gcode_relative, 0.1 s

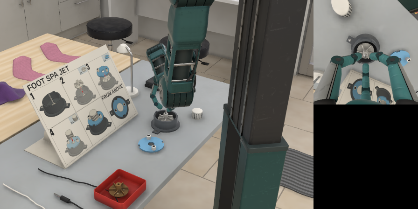R 55 -415 86, 0 0 -100, 63 78 0, 25, tips 0 -21 153, 18 10 152, -18 11 153. Base. Camera 307 983 899, -13 -86 -50, -99 14 2

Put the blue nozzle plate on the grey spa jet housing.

G91 G1 X0.0 Y0.0 Z0.0 A0.0 B0.0 C0.0 S25.1
